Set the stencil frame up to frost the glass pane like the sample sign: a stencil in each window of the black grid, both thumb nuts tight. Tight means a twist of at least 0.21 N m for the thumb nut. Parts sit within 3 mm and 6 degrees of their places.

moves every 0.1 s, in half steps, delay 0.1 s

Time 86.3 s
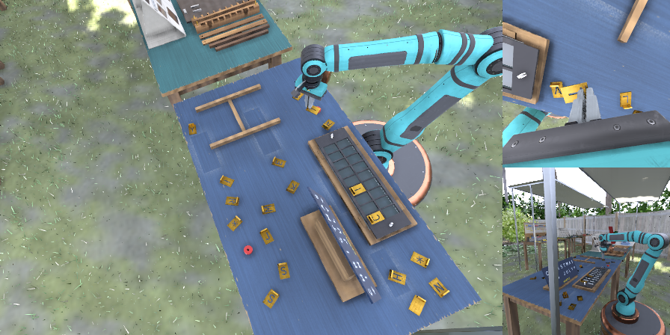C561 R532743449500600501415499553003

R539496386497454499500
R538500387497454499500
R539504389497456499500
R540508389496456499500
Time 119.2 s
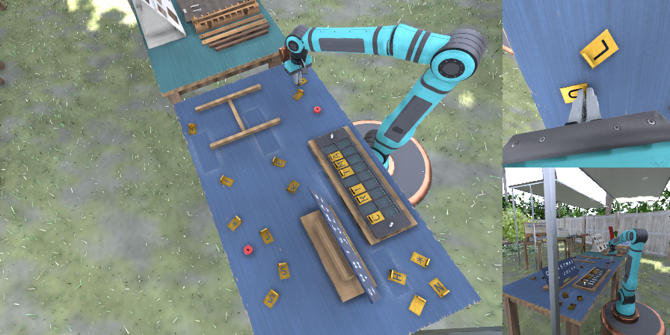C561 R524764505500600500411500454004

R503494499
R503480499
R504458497
R509424482
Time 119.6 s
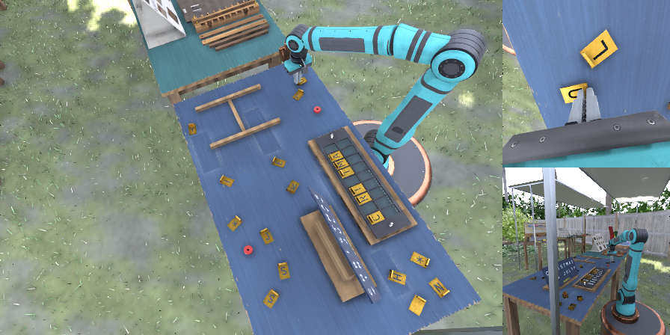C561 R524762505500600500411500454003

R516402461500502500500
R532412422
R544442388500502500500
R555468364499502502500
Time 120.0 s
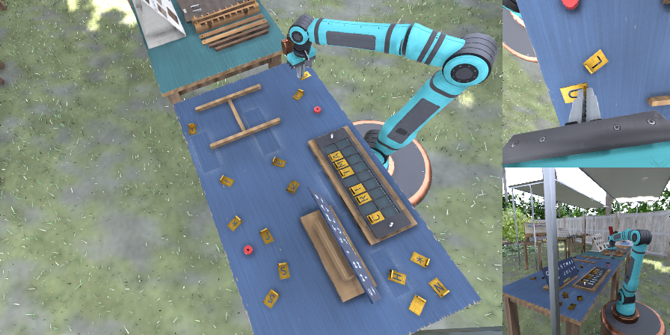C561 R527747496500600500411500455003

R559480357499504502500
R557484359
R555486362498504499500
R551488371
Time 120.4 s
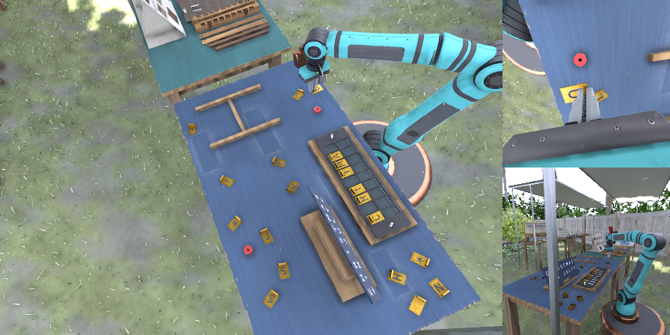C561 R538743470500600502410500457003

R547490383
R543494390496502500500
R539498397
R537500401
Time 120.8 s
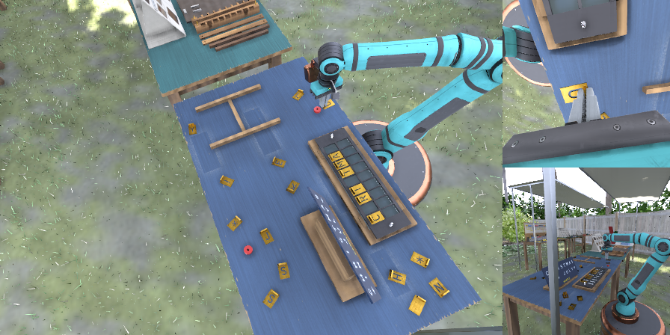C561 R546742448500600501409500458003

R537502405498502499500
R536506407
R534508410496502498500
R534510410496502498500
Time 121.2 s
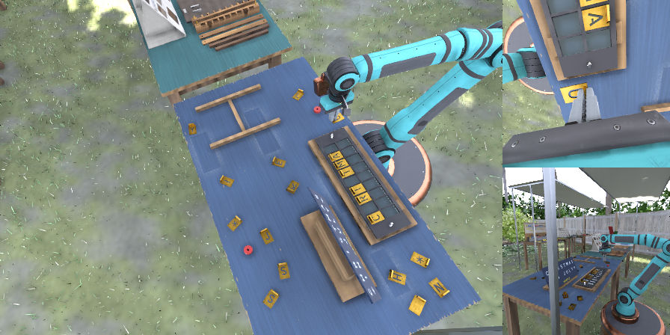C561 R553742431499600502409500459003

R534510410
R533510410498502499500
R533508410
R533508408498504499500
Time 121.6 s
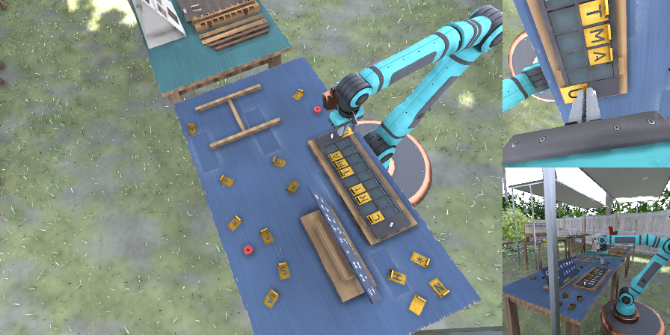C561 R559744414499600501408500460003

R535510404
R537512403
R536526402496502498500
R534540408
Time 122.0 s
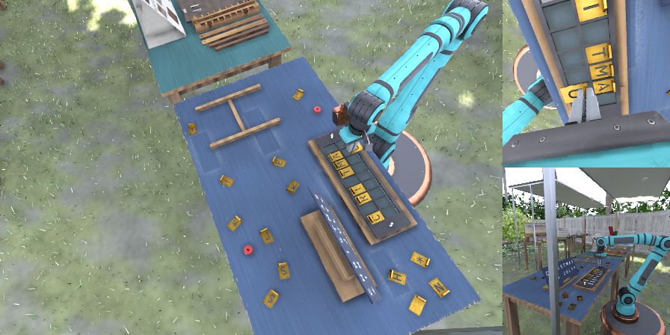C561 R566746397499600501408500462003

R525550434
R514548465
R506532490
R501514496
